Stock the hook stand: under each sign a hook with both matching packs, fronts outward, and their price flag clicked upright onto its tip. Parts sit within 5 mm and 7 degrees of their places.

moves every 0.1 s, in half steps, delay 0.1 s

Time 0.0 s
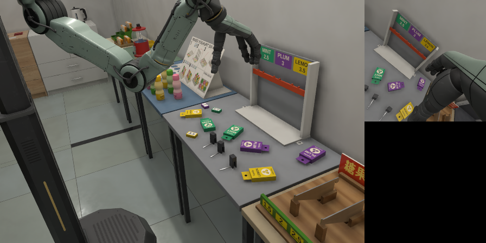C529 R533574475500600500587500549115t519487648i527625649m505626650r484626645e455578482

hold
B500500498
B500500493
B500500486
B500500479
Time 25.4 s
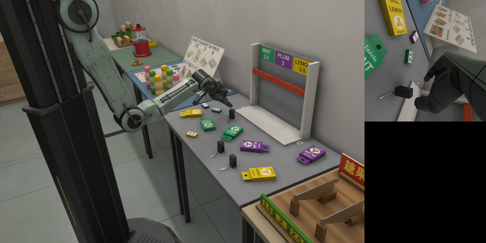C529 R541654571568572515475503597029t520523649i520590650m508552589r486548580e439622492

R511502484502446499500
R512500482504442498500
R511502480504442498500
R509502481504444498500
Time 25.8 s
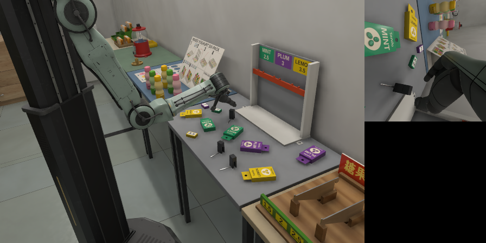C529 R542654569559570541442502581029t520523649i520590650m508552589r486548580e448620492

R510502483504450498500
R507500486502458499500
R504500489502468499500
R504500494501480502500
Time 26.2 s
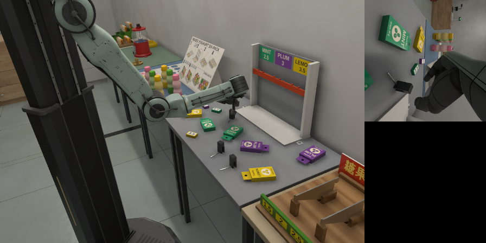C529 R543654566540567563416501554029t520523649i520590650m508552589r486548580e465612493

hold
R500500500
hold
hold
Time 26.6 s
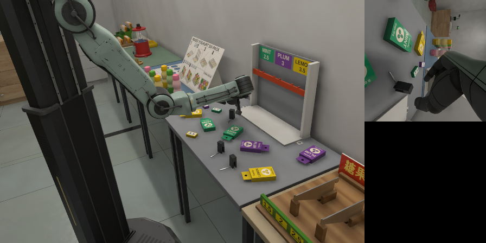C529 R543654566538567564414500551029t520523649i520590650m508552589r486548580e467611493

R503516501
R504532505t500502500i500499500
R506538508t500506500i500496500
R506536508
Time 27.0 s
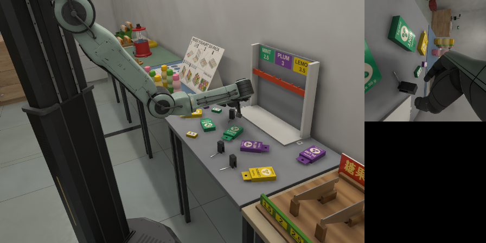C529 R544660567537567564414500551027t520525649i520589650m507552589r486548580e469610494

R504528505i500496500
R502518504499502498500t500504500i500496500
R501508502i500496500
R498502501500500500500t500504500i500496500
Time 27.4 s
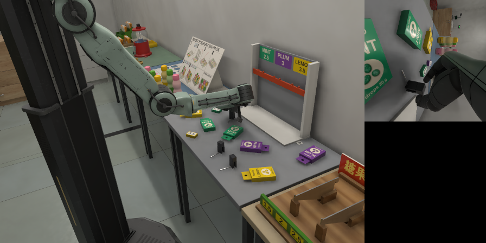C529 R545664568538567563414501551019t520530649i520585650m507552589r486548580e469610495

Rt500504500i500495500
Rt499504500i500495500
Rt499504500i500495500
Rt500504500i501495500
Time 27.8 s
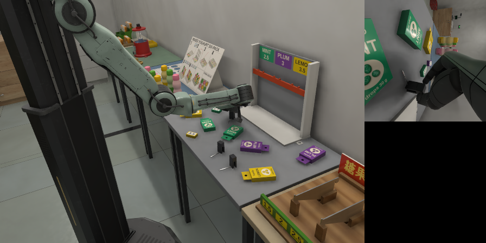C529 R544664568538567564414500551012t519535649i520579650m508552589r486548580e470610495

Rt500504500i500495500
Rt500504500i500495500
R500498500t500504499i500496499
R499480498t501510497i502490497m500500497r500500497
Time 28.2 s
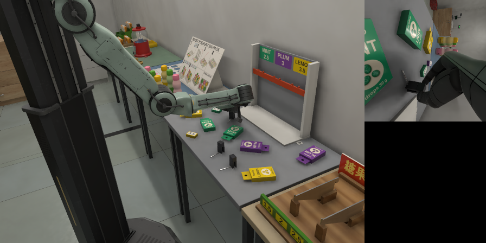C529 R544664568538567564414500551008t519537649i521577651m507552589r486548580e469610495

R502458499t502517494i503483494m501500496r500500496
R511440504500506500500
R524426509500516500500t502518495i503483495m500500496r500500497
R539412513501524502500m500500496r500500497
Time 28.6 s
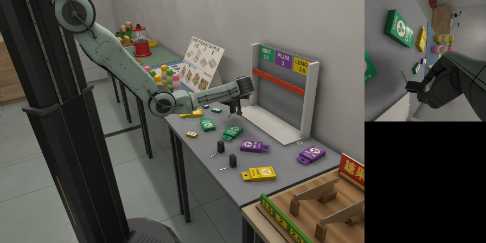C529 R547652569542567561417500556007t519538648i521575650m508552585r487549576e469610495

R552402519501530502500i502483495m500500496r500500497
R559400520500534500500m500500496r500501497
R560402522500536500500i502482494m500500496r500501497
R563402523501538502500
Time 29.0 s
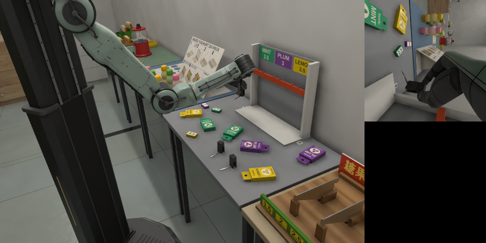C529 R560630572555568548434500575006t519538649i521576650m508552579r486549572e473607497

R565406524503536501500m500501497r500501497
R563416524502532499500
R557432521501528497500
R547450517501520497500m500501499r500501498
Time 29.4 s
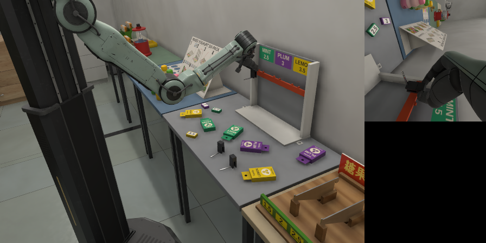C529 R575612577565568534455499589007t519538649i521575650m508553577r486550569e480600503

R534466513501514497500
R518482505
hold
hold
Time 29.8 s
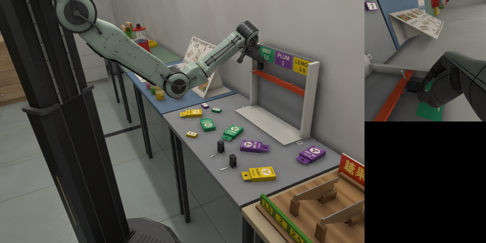C529 R580607578567568530461499592007t519538649i521575650m508554576r486551567e483597505

hold
R501508502502502499500
R503516503504504498500
R503522501
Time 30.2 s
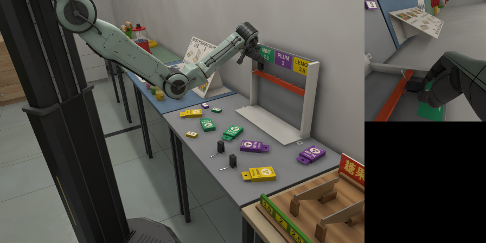C529 R580608579568567530462498592007t519538649i521575650m508554576r486551567e482598505

R500522500
R500522500
R501522502
R501520502
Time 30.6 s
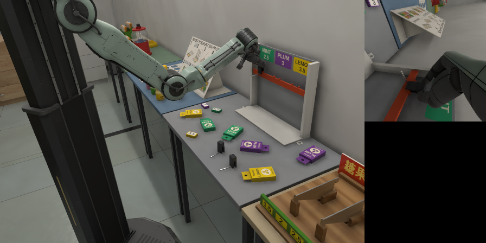C529 R580614579569566530462498593007t519538649i521575650m508554576r486551567e480599504

R500518500
hold
R499502498
hold
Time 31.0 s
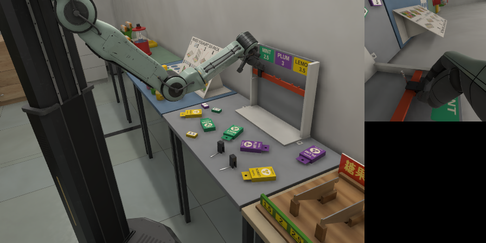C529 R580616579569566530462498593007t519538649i521575650m508554576r486551567e480600504

R500500500
Rt502513496i502487496
R500500500t501504499i501495499
R500502500t500499500i500501500
hold
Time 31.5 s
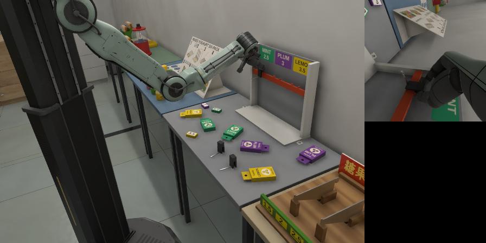C529 R581616579569566530462498593009t520537649i521576650m508554576r486551567e480600504

Ri500501500
Rt500499500
Rt500497500i499502500
Rt500493500i499506500m500499504r500499504
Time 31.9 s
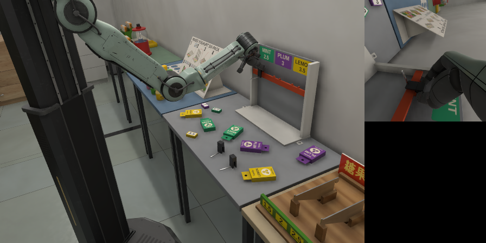C529 R581616579569566530462498593012t519535649i521578650m508554576r486551567e480600504

Rm500499507r500497507
Rt500497500i499502500m500500507r500498509
Rm500500504r500499507
R497498499t500499500i500499500m500500503r500500505
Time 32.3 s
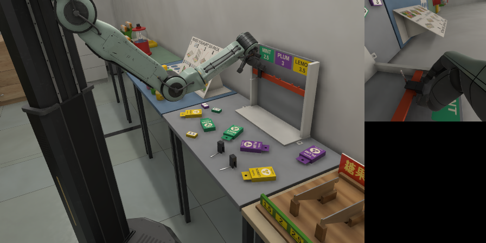C529 R581616579569566530462498593019t519530649i520583650m508553583r486549576e480600504

R487484495t500496500i500503500m500500503r500500503
R474470485t500493500i499507500
R462478469500498500500i499506499m499500503r500500501
R453498449500494500500
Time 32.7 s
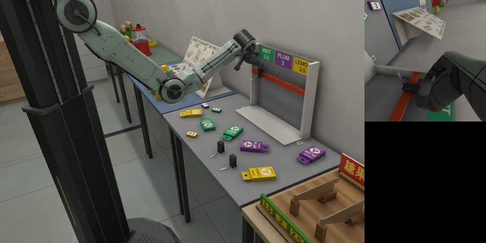C529 R575612576569566530461498592027t519524649i519588650m508553586r486549579e477603502

R446524428498492501500m500500502
R441540412498490501500i500501500m500500502
R438550405500488500500
R437554403501488502500
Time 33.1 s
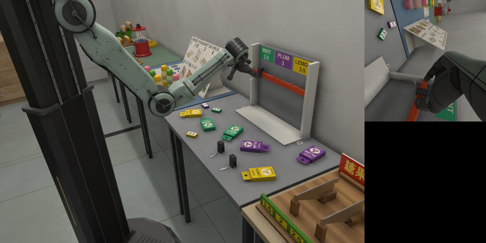C529 R564618560567566534456499590029t519523649i519590650m508553589r486549580e469610495

R440556404499490503500
R440556404498490501500
R438556405498490501500
R438556405498492501500
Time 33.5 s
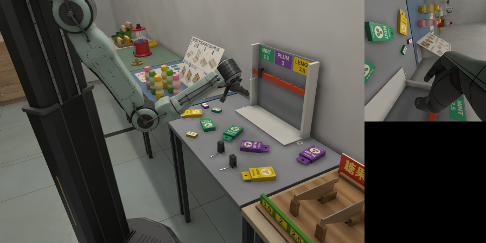C529 R550630540564566539449498586029t519523649i519590650m508553589r486549580e454618484

R438556405498492501500
R437556403498490501500
R438556405498490501500
R439556407496492502500
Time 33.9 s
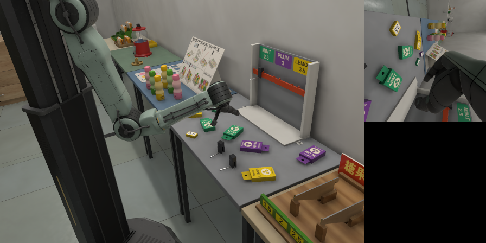C529 R534643516561566544442499582029t519523649i519590650m508553589r486549580e437623477

R442550414496494502500
R449544424498494501500
R461536441498494501500
R473524459
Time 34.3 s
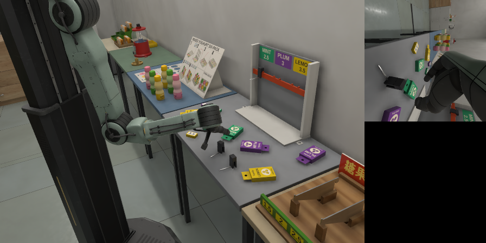C529 R522653500559566547438500579029t519523649i519590650m508553589r486549580e429625475

R484514479
hold
hold
hold
hold
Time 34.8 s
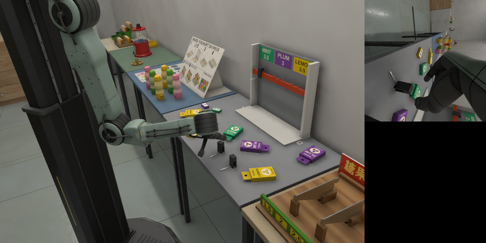C529 R520654498558567546438500578029t519523649i519590650m508553589r486549580e428625475

R504516500500498500500
R508530503t500502500i500499500
R509536505500498500500t500505500i500496500
R507536506t500505500
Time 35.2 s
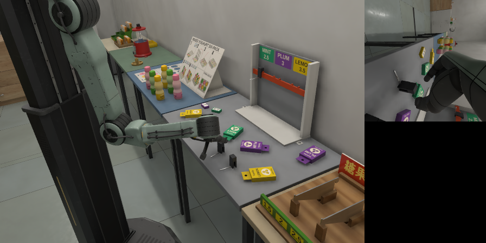C529 R522660498558567547437500578027t519525649i520589650m508553589r486549580e429625475

R504530505t500505500i500496500
R503520503t500504500i500496500
Rt500504500i500496500
R500502500t500504500i500496500
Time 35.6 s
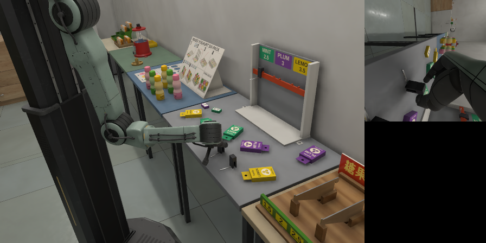C529 R522664499558567547437500577019t519531649i520584650m508553589r486549580e430625475

Rt500504500i500496500
Rt500504500i500496500
Rt500504500i500495500
Rt500504500i501495500
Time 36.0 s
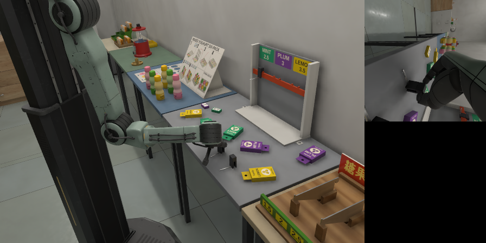C529 R522664499558567547437500577012t520535649i520580650m508553589r486549580e430625475

Rt500504500i501495500
R500496500t500501500i501495500
R500480500t500506498i500495498r500500499
R503462503t501512496i501489496m500500496r500500497
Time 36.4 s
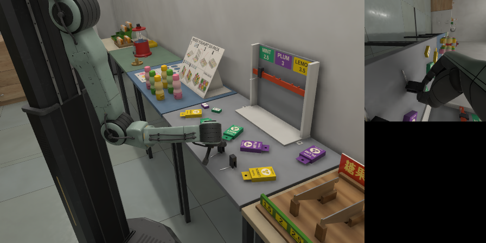C529 R522663499558567547437500577009t520537649i521576650m508553589r486549579e430625475

R517450514500502500500t502519494i502484495r500500496
R537444530500504500500t502517495
R559442544500506500500m500500496r500500497
R573440555500508500500r500500497
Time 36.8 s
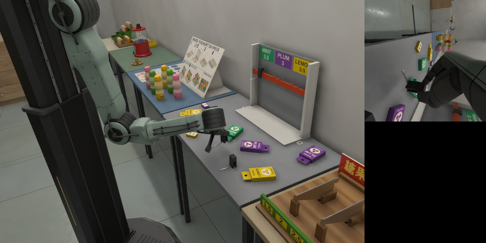C529 R530651505559567545439500579007t520538648i521576650m508553585r487549575e436624475

R577440560502508499500m500500496r500500497
R580440561502508499500m500500496r500501497
R580442563502510499500
R581442565502510499500m500500497r500501497
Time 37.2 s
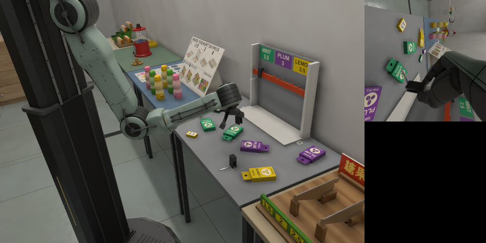C529 R546639516561567541444500583007t520538648i521576650m508553580r486549572e447621476

R579442566502510499500m500500497r500501497
R579442566502510499500
R578442564502510499500
R580442563500512500500m500501499r500501499
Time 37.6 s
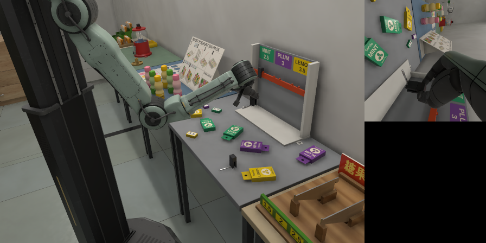C529 R566625532564567537451499587007t520538648i521576650m508553577r486550568e467612482

R581440565500512500500
R577442564502512499500
R570448559502510499500
R560456548499508498500
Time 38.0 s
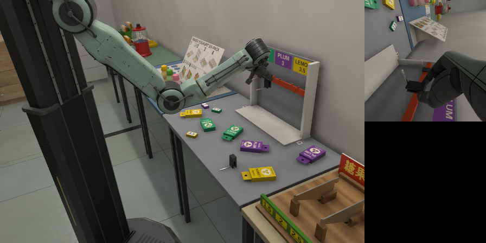C529 R583613546566568531458499591008t520538648i521576650m508554576r486551568e482601489

R547464536499508498500
R534474527501506497500
R516488512
hold
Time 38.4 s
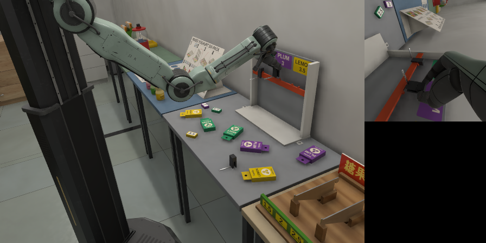C529 R591607552568567529462499593008t520538648i521576650m508554576r486551568e488595493

hold
hold
R500500500
hold
R502504499501498502500
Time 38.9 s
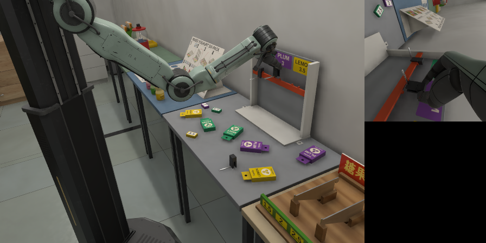C529 R591607552568567529462499593008t520538648i521576650m508554576r486551568e488595493

R504512498503494501500
R504518498503494501500
R504522498
R502522499
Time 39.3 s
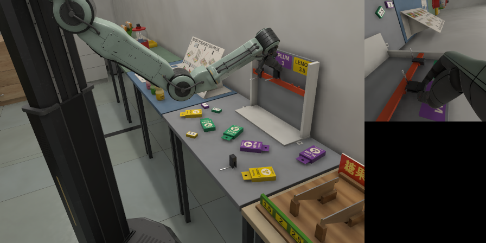C529 R592610552567567532459497591008t520538648i521576650m508554576r486551568e489595492

R500522500
R500522500
R500520500
R500514500
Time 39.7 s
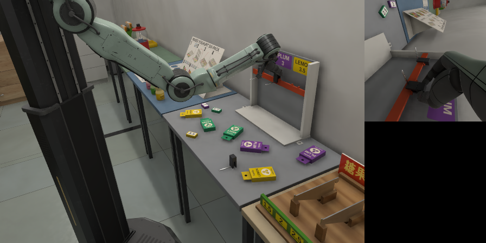C529 R592615552567567532459497591008t520538648i521576650m508554576r486551568e488596492

R500506500
hold
hold
R500500500t501508498i501492498
R500502500t501500500i500499500
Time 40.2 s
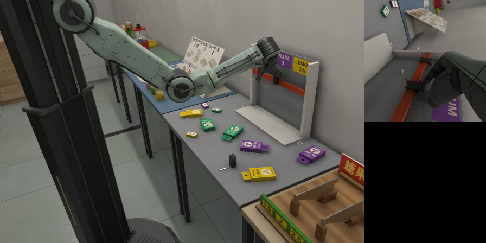C529 R592616552567567532459497591008t520538648i521576650m508554576r486551568e488596492

Rt500499500i500501500
hold
Rt500500499i500501500
Rt500499500i500501500
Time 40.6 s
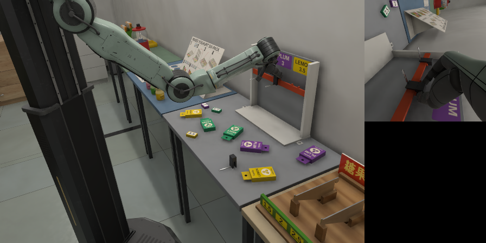C529 R592617552567567532459497591011t520536649i521577650m508554576r486551568e488596492

Rt499495500i499505500m500500501r500500501
Rt499494500m500501504r500498505
Rt500496500m500498508r500499506
R499498498i500499500m500496507r500499506
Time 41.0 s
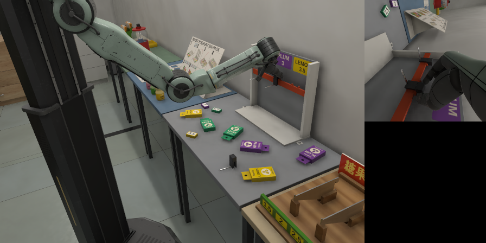C529 R592617552567567532459497591018t519531648i520582650m508555579r486550571e488596492

R489484494t501497500i500502500m500499507r500499506
R475470487t500493500i499506500m500500506r500499505
R460478469500498500500t500492500i500507500m500502504r500499504
R450500450i500505500m500500503
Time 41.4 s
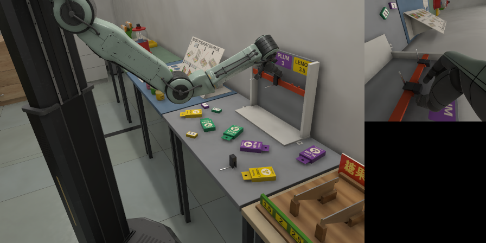C529 R588612550567567532459498591024t519527648i520587650m508552588r487549578e485599490

R442524429
R436540415
R434550409500500500500
R434554409
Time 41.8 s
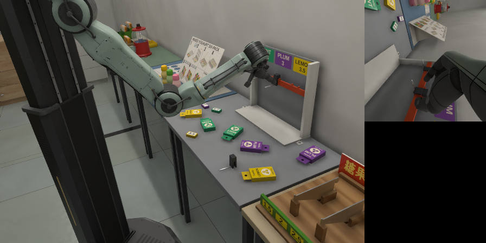C529 R575618534567567532459497591029t519523648i520590650m508552590r487548579e471610482

R434556409500502500500
R435556408
R433556407498502501500
R433556407
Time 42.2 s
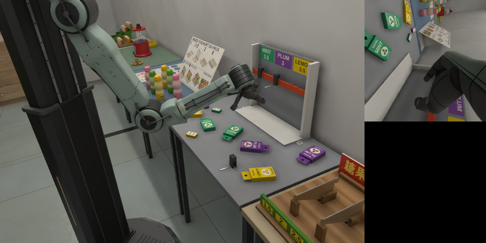C529 R560630514568566532460498592029t519523648i520590650m508552590r487548579e454618475

R434556409498502501500
R434556409
R432554410497504499500
R432554410
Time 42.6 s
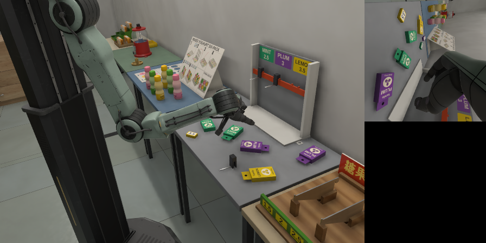C529 R545642494568566530461498592029t519523648i520590650m508552590r487548579e439623472

R438550418496502502500
R446544428496504502500
R458536444
R470526461498502501500
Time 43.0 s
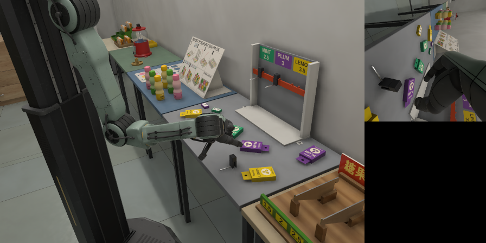C529 R532652477570566527464500593029t519522648i520590650m508552590r487548579e430624472

R484514479
hold
hold
R500500500
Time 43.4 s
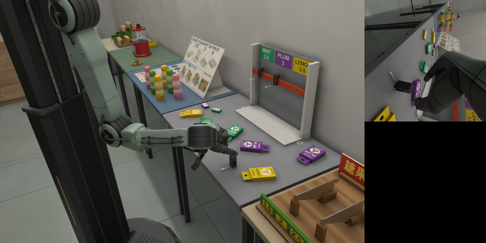C529 R529654473570567527464500593029t519522648i520590650m508552590r487548579e429624472

R500502500
R503514501
R508528503500498500500t500502501i500497500
R508536503t500505501i500494500
